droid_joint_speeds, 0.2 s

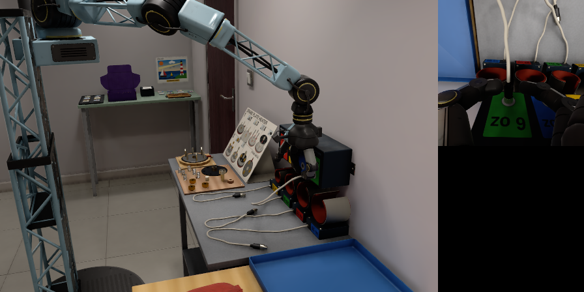R joints 57 88 42 51 -52 54 -103, 735 -553 185, 4 0 -100, 10 100 1, 24, tips 0 -25 158, 30 125 157, 0 23 160, -30 125 157. Torso joints 908. Camera 98 -1534 668, 32 89 -32, 94 -35 -2

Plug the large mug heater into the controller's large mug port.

[0.05, -0.08, -0.02, 0.15, -0.01, -0.04, 0.05, 0.82, 0.000, -0.012, -0.002, 0.000, 0.000, 0.000, 0.000, 0.011, 0.000, 0.000, 0.000, 0.000, 0.000]
